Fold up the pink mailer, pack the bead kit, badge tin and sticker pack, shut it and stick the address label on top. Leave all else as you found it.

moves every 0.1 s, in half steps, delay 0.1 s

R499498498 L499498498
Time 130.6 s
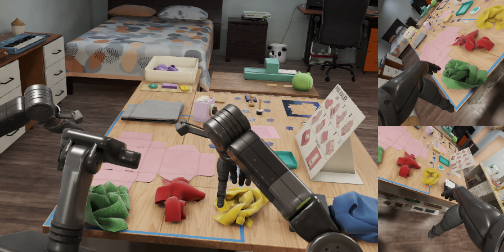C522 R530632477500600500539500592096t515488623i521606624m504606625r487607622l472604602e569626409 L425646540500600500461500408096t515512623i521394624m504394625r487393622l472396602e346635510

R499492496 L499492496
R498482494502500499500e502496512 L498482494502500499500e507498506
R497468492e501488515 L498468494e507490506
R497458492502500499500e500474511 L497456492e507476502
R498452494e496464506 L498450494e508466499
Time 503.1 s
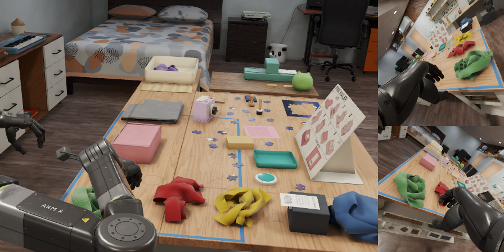C522 R463652505500597523525478594048t515515624i521578625m504579625r487579621l473581610e484616397 L387651565530594516413534464036t515479625i521427626m504428625r487427622l472425609e273611561

B507459522
B505469517
B503479511
B502490506
B503495501
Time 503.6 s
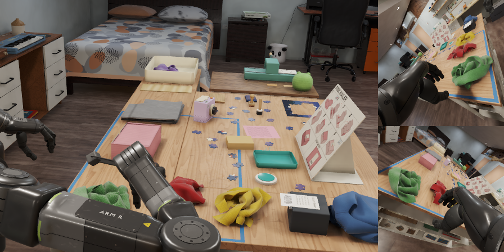C522 R477653504498597522518478596048t515515624i521578625m504579625r487579621l473581610e506616398 L396651558528594518416533458036t515479625i521427626m504428625r487427622l472425609e282611545

B507490497
B512480495
B518471493
B524462491
B529456489
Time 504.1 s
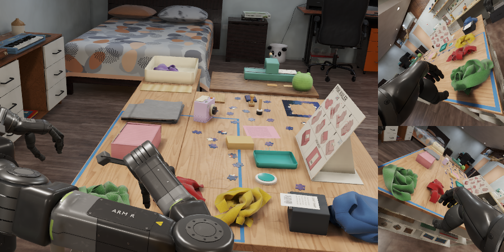C522 R485652502499597522519478596048t515515624i521578625m504579625r487579621l473581610e515616395 L405651557529594518416534459036t515479625i521427626m504428625r487427622l472425609e293611546

B532451488
B535446488
B536443487
B536442486
B536442486
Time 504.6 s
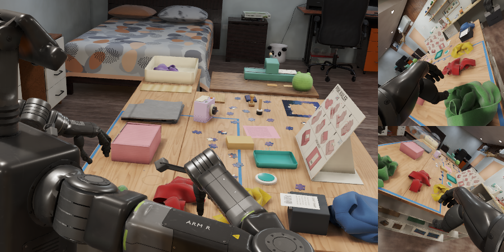C522 R520652496500597522523478595048t515515624i521578625m504579625r487579621l473581610e544616388 L443651555529594517414534462036t515479625i521427626m504428625r487427622l472425609e329611548

L501498499 B535445487
B534448488
B530453489
B526460491
B521467492
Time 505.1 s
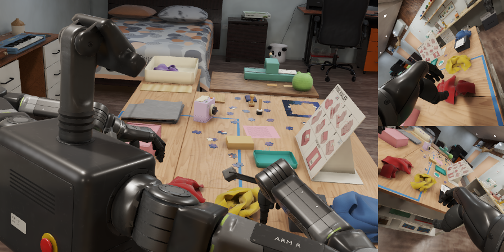C522 R557653488500597522528478594048t515515624i521578625m504579625r487579621l473581610e575616379 L483651550530594515412533467036t515479625i521427626m504428625r487427622l472425609e368611549

B516476494
B510484496
hold
hold
hold
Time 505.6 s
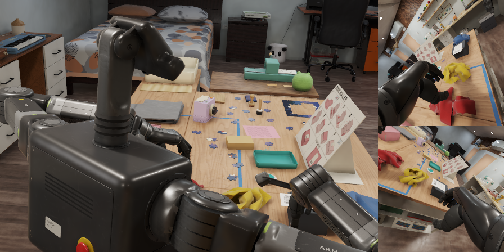C522 R572653484501597522529478593048t515515624i521578625m504579625r487579621l473581610e588616375 L498651548530594515411533468036t515479625i521427626m504428625r487427622l472425609e384611548

hold
hold
hold
hold
hold
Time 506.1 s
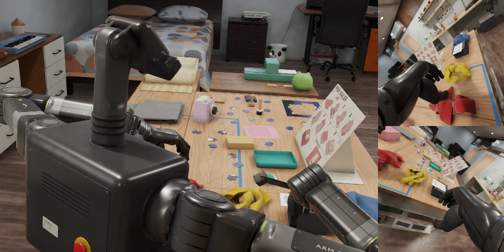C522 R571652484501597522529478593048t515515624i521578625m504579625r487579621l473581610e587616375 L498651548530594515411534468036t515479625i521427626m504428625r487427622l472425609e384611548

hold
L543504506500512492500t500497500i500502500r500503500l500503500
L589508516499524486500t501490499i500505499m500502500
L610512522499530483500t500496499i500502499m500501500l500502500
L610510522501530482500t501491498i500505499m500503499
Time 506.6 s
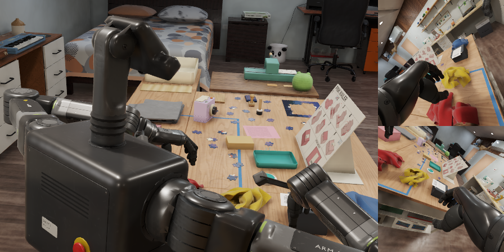C522 R571652484501597522529478593048t515515624i521578625m504579625r487579621l473581610e587616375 L506652549536593512411538476032t515476625i521429626m504428625r487429622l472427609e390613552

L607510522501530482500t500504500i500500501m500502500
L607510519501530482500i500500501e593494528
L596510517501524482500e589482521
L586512513501520482500e590460517
L581514512499518480500e595452511
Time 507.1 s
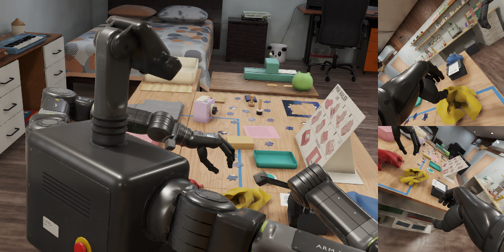C522 R571652484501597522529478593048t515515624i521578625m504579625r487579621l473581610e587616375 L535655554551586500414551499030t515475624i521431626m504431625r487430622l472428609e413613560

L583522510500516479500
L584532506499512477500
L579546499499508477500
L575548495499504475500
L572554492497500473500
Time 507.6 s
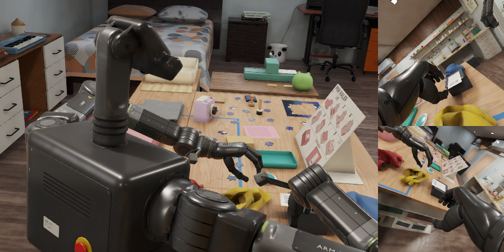C522 R571653484501597522529478593048t515515624i521578625m504579625r487579621l473581610e587616375 L557662556565575492425566509030t515476624i521431626m504431625r487430622l472428609e437611561

L558546493496498478500
L531526496498498487500
hold
hold
hold
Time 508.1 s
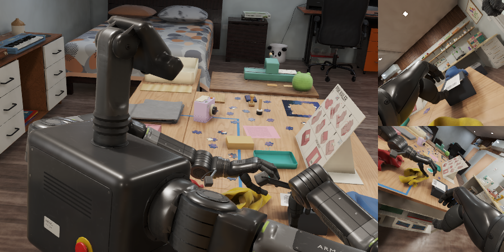C522 R571653484501597522529478593048t515515624i521578625m504579625r487579621l473581610e587616375 L570671554576565490436576508030t515476624i521431626m504431625r487430622l472428609e449626556

hold
L497498500
L497498503
hold
hold
hold
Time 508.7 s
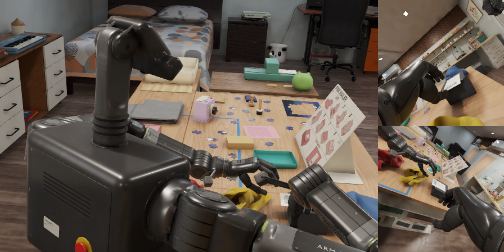C522 R571653484501597522529478593048t515515624i521578625m504579625r487579621l473581610e587616375 L570671555576565490436576508030t515476624i521431626m504431625r487430622l472428609e449626556

L507514498500500494500
L517532496500500492500
L524538495500500492500
L527528497498500493500
L525520496500500494500
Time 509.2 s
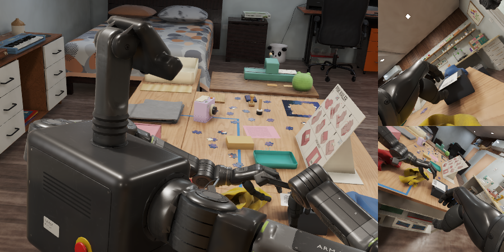C522 R571653484501597522529478593048t515515624i521578625m504579625r487579621l473581610e587616375 L574677554579561490440580508030t515476624i521431626m504431625r487430622l472428609e453631554

L525516496e537512480
L525508496500500497500e537506480
L524504497
L515500498
hold
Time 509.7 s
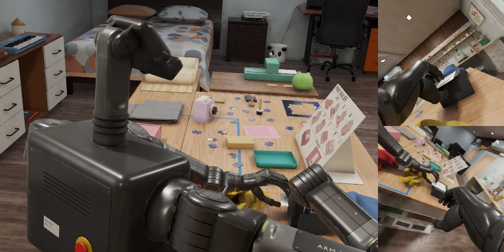C522 R571652484501597522529478593048t515515624i521578625m504579625r487579621l473581610e587616375 L581680553580559489442581508030t515476624i521431626m504431625r487430622l472428609e463634548

hold
hold
hold
L497494500t500498500i500504499m500502500r500503500l500503500
L497492500t500496500i500506499m500505500r500506500l500505500
Li500506500l500505500
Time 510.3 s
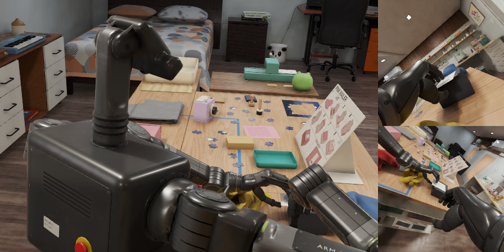C522 R571653484501597522529478593048t515515624i521578625m504579625r487579621l473581610e587616375 L581680553580559490442581508030t515476624i521432626m504431625r487430622l472428609e463635548

Lt500497500m500505500r500506500l500505500
Lt500497500i500504500m500505500r500506500l500505500
Lt500497500i500505500m500505500r500506500l500505500
Lt500497500i500505500m500505500r500506500l500505500
Lt499496500i500505500m500505500r500506500l500505500
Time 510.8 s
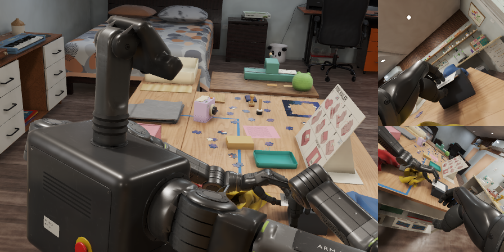C522 R571653484501597522529478593048t515515624i521578625m504579625r487579621l473581610e587616375 L581680553580559490442581508017t516471624i521440625m504439625r487440622l472436609e463634548

Li500506500m500505500r500506500l500505500
Lt500496500i500506500m500505500r500506500l500505500
Lt500496500i500506500m500505500l500505500
L496498499t500496500i500500499m500501500l500505500
Lt500498500
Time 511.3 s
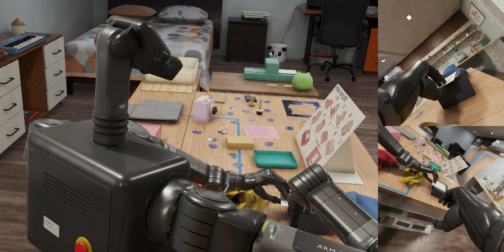C522 R571652484501597522529478593048t515515624i521578625m504579625r487579621l473581610e587616375 L581679553580559490442581508005t515466624i521446626m504445626r487448622l472444609e463634548

Lt501496499i499505498m500502499r501504499l500506500
L499498499t501493497i499508498m500504498r501503499
Lt501491497i499509498m500505498
L499496499t501491497l501501500
L499492499499500499500
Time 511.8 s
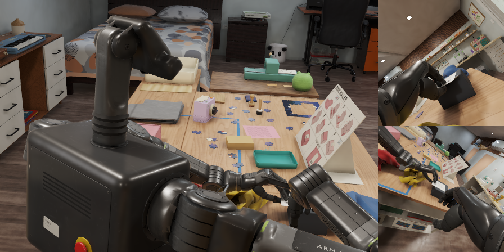C522 R571652484501597522529478593048t515515624i521578625m504579625r487579621l473581610e587616375 L581679553580558490442581508002t515465624i521448626m504446625r488450622l472451609e463634548

L499486499498500496500
L499482499500500492500
L497478500500498492500
L497474500498500490500r500502499
L497468500500500492500r500501500
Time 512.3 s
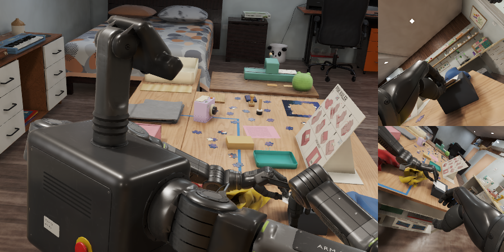C522 R571653484501597522529478593048t515515624i521578625m504579625r487579621l473581610e587616375 L581676553583555490446584507000t515462623i521450625m504449624r488451621l473451609e462635549

L497468500498500493500
L497474500500500494500
L499486499r500501500
hold
hold
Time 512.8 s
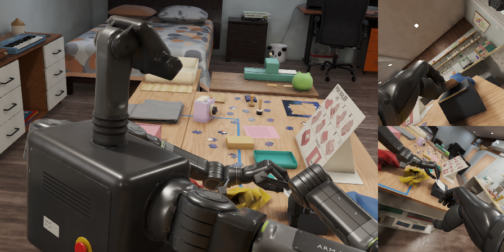C522 R571652484501597522529478593048t515515624i521578625m504579625r487579621l473581610e587616375 L582670553586550489450587507000t515461623i521450625m504449625r488452621l473451609e461634550

L497496500
L494484500499500499500
L492464500
L487444502500500497500e480472519
L482430502500500494500e471464523
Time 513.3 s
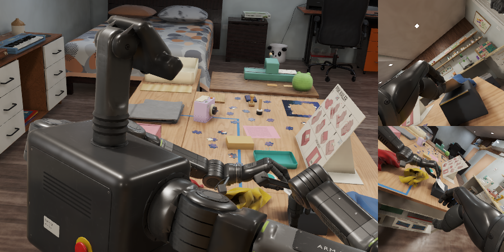C522 R571653484501597522529478593048t515515624i521578625m504579625r487579621l473581610e587616375 L581667553586550489451587506000t515461623i521450625m504449625r488453621l473451609e459633551

L472428501498498496500
L467430497500494497500
L466444490500488497500
L468458485500482497500
L468472479500480500500e446570491
